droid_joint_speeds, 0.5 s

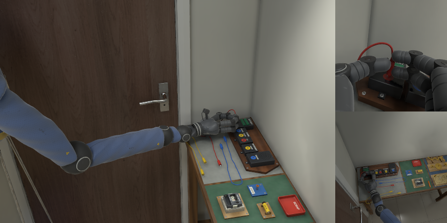R joints 26 -9 -21 52 20 11 86, 1080 40 67, 100 5 2, 5 -99 15, 0, tips 0 -12 159, 15 10 160, -15 11 160. Torso joints 927. Base. Camera 309 -1303 1092, 27 80 -54, 94 -34 -4

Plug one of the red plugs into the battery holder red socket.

[0.01, 0.00, 0.00, -0.02, 0.00, 0.02, 0.00, 1.00, 0.000, 0.002, -0.002, 0.000, 0.000, 0.000, 0.000, 0.000, 0.000, 0.000, 0.000, 0.000, 0.000]
